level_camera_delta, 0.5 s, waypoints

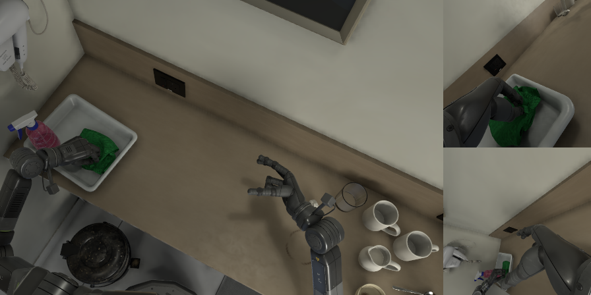R 156 975 338, -95 4 32, 31 38 87, 96, tips 15 -12 123, 24 105 124, 6 106 125, -10 40 70, -22 39 62. L -334 1227 470, 26 95 16, -79 31 -52, 0, tips 16 -36 126, 26 -50 126, 8 -52 126, -10 -42 56, -22 -42 51. Camera 1258, 6 92 39, 100 -6 0

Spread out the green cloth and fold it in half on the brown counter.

R500500500500500500486t500511501i500485501m500488500r500501496l500500497 L505484500501501499500t502471489i494512495m497512493r500500500l500500500
